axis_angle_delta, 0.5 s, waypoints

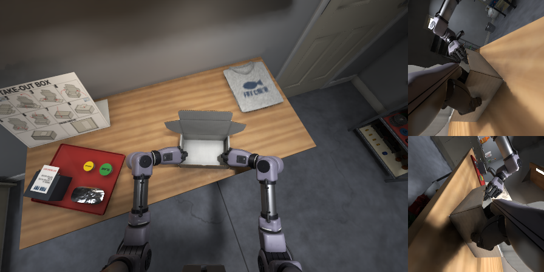R 409 -124 41, 50 20 -84, -8 98 18, 5, tips 13 40 122, 22 60 125, 5 60 125, -12 43 56, -28 40 51. L 418 117 41, 49 -23 -84, 14 97 -18, 5, tips 13 -38 123, 21 -58 124, 5 -58 125, -12 -43 56, -28 -40 51. Base. Head 0 69. Camera 217 0 807, 36 0 -93, 0 -100 0

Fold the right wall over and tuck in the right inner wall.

right position: -0.2 0.0 -0.1; rotation: -0.95 0.15 0.25 0.2; gripper: 1.5; thumb: 0.0 -0.8 0.1; index: 0.1 0.7 0.0; middle: 0.0 0.7 0.0; ring: 0.0 -0.1 0.1; little: 0.0 -0.1 0.1
left position: -0.1 0.0 -0.2; rotation: 0.56 0.83 0.03 0.2; gripper: 1.5; thumb: 0.0 0.8 0.0; index: 0.1 -0.7 0.0; middle: 0.0 -0.7 0.0; ring: 0.0 0.1 0.2; little: 0.0 0.0 0.1
base: 0.0 0.0 0.0
head: 0.1 0.0
